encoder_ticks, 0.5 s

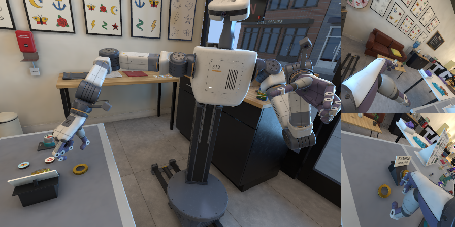R joints 60 92 -73 101 62 -47 47, 496 -560 52, 2 2 -100, 91 -41 1, 34, tips 16 13 109, 15 80 110, 6 44 74, -10 40 66, -21 39 59. L joints 42 17 -21 132 17 -85 101, 560 68 327, 52 -80 -29, -84 -53 -4, 96, tips 15 12 123, 21 -106 124, 4 -106 125, -13 -107 122, -28 -104 102. Torso joints 677. Base. Camera 969 -234 449, -91 -1 -41, -4 100 7
2728,3092,1219,3195,2758,1513,2578,34,16,13,109,15,80,110,6,44,74,-10,40,66,-21,39,59,2526,2240,1808,3547,2246,1085,3192,96,15,12,123,21,-106,124,4,-106,125,-13,-107,122,-28,-104,102,677,0,0,2048

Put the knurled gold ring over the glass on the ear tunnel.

2719,3053,1220,3179,2784,1540,2478,34,16,13,109,15,80,110,6,44,74,-10,40,66,-21,39,59,2525,2240,1809,3548,2246,1086,3192,96,15,12,123,21,-106,124,4,-106,125,-13,-107,122,-28,-104,102,677,0,0,2048
